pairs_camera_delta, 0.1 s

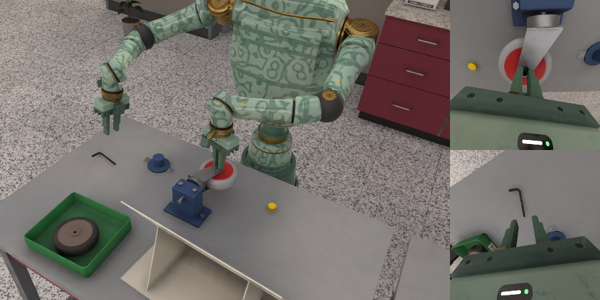R -387 -71 1377, -18 82 55, 60 -35 72, 30. L -20 41 1263, -6 78 63, -72 -47 51, 10. Base. Camera 966, 6 -77 -64

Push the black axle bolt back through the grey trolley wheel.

R: position x=-23 y=+30 z=+14 rotation rx=+3.8 ry=+5.9 rz=-1.4 | L: position x=+0 y=-5 z=+0 rotation rx=+0.4 ry=+0.1 rz=+0.0 grip=-10
